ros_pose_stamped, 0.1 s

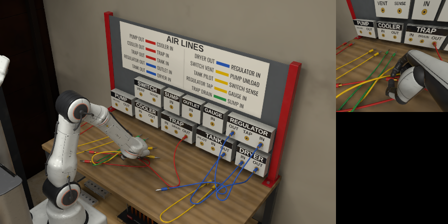R 542 122 37, -3 54 -84, 100 5 0, 0, tips 25 53 155, 26 82 157, 9 64 89, -14 61 80, -31 59 73. Base. Camera -509 -989 1251, 66 53 -53, 62 -78 0
pose: {position: {x: 0.5421, y: 0.1224, z: 0.0370}, orientation: {x: -0.660, y: -0.695, z: -0.195, w: 0.207}}
gripper: {position: 0.0000}
thumb: {thumb_x: 0.0252, thumb_y: 0.0526, thumb_z: 0.1547}
index: {index_x: 0.0264, index_y: 0.0818, index_z: 0.1566}
middle: {middle_x: 0.0094, middle_y: 0.0636, middle_z: 0.0894}
ring: {ring_x: -0.0140, ring_y: 0.0611, ring_z: 0.0797}
little: {little_x: -0.0314, little_y: 0.0595, little_z: 0.0727}
base: {forward: 0.0000, left: 0.0000, turn_left: 0.000}

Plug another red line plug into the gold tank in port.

pose: {position: {x: 0.5431, y: 0.1064, z: 0.0403}, orientation: {x: -0.660, y: -0.695, z: -0.195, w: 0.207}}
thumb: {thumb_x: 0.0261, thumb_y: 0.0667, thumb_z: 0.1474}
index: {index_x: 0.0286, index_y: 0.0682, index_z: 0.1493}
middle: {middle_x: 0.0093, middle_y: 0.0636, middle_z: 0.0893}
ring: {ring_x: -0.0141, ring_y: 0.0614, ring_z: 0.0791}
little: {little_x: -0.0310, little_y: 0.0595, little_z: 0.0728}
